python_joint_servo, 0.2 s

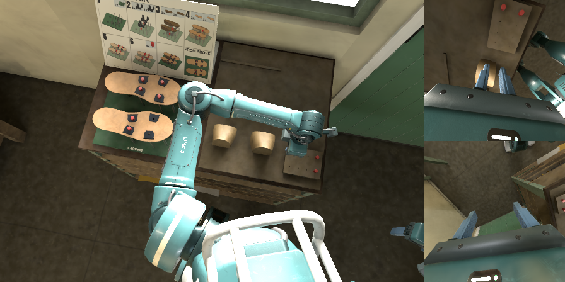R joints 60 86 -52 127 -87 99 -139, 327 -362 1038, 0 -1 -100, 0 100 -1, 80. L joints 88 23 -90 100 -92 90 5, 432 47 991, 1 1 -100, -95 -31 -1, 22. Torso joints 435. Base. Camera 97 150 1951, 23 12 -97, 48 -88 0
right.servo_j([1.050, 1.499, -0.899, 2.215, -1.517, 1.721, -2.433])
right.gripper.move(0.080)
left.servo_j([1.543, 0.403, -1.573, 1.744, -1.607, 1.574, 0.083])
left.gripper.move(0.022)
torso.move(0.435)
base.move(0.000, 0.000, 0.000)

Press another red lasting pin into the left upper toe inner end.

right.servo_j([1.050, 1.500, -0.900, 2.215, -1.517, 1.720, -2.433])
left.servo_j([1.510, 0.245, -1.592, 1.566, -1.641, 1.542, 0.063])
